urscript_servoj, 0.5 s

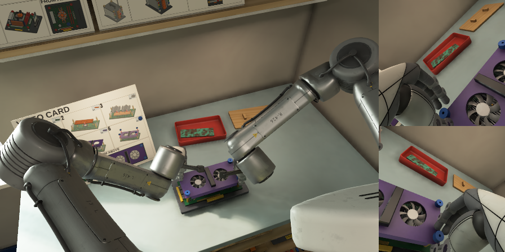R joints 101 37 -110 116 -123 75 -51, 525 -87 905, -1 -1 -100, 94 -33 0, 24, tips 15 30 135, 26 71 135, 7 71 135, -11 44 71. L joints 100 49 -129 120 22 -40 116, 603 94 907, -1 -2 -100, -95 32 0, 23, tips 15 -31 134, 25 -70 136, 6 -70 136, -11 -43 71. Torso joints 730. Base. Camera 33 224 1734, 67 -19 -72, -31 -95 -3
servoj([1.7705, 0.6446, -1.9114, 2.0271, -2.1466, 1.3040, -0.8830]) # right
rq_move(195) # right
set_thumb([0.015, 0.030, 0.135]) # right
set_index([0.026, 0.071, 0.135]) # right
set_middle([0.007, 0.071, 0.135]) # right
set_ring([-0.011, 0.044, 0.071]) # right
servoj([1.7516, 0.8593, -2.2549, 2.0923, 0.3770, -0.6922, 2.0305]) # left
rq_move(197) # left
set_thumb([0.015, -0.031, 0.134]) # left
set_index([0.025, -0.070, 0.136]) # left
set_middle([0.006, -0.070, 0.136]) # left
set_ring([-0.011, -0.043, 0.071]) # left
set_torso([0.730])
set_base([0.000, 0.000, 0.0000])

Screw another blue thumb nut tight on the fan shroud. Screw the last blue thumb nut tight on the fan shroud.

servoj([1.8628, 0.8229, -2.1052, 2.0914, -2.4636, 0.5989, -1.5020]) # right
rq_move(226) # right
set_thumb([0.016, 0.037, 0.135]) # right
set_index([0.026, 0.065, 0.135]) # right
set_middle([0.007, 0.065, 0.135]) # right
set_ring([-0.011, 0.044, 0.072]) # right
servoj([1.7347, 0.6539, -2.0612, 2.1008, 0.9661, -1.3404, 2.5757]) # left
rq_move(226) # left
set_thumb([0.016, -0.035, 0.134]) # left
set_index([0.025, -0.064, 0.136]) # left
set_middle([0.006, -0.065, 0.136]) # left
set_ring([-0.011, -0.044, 0.071]) # left
set_base([0.000, 0.000, 0.0005])
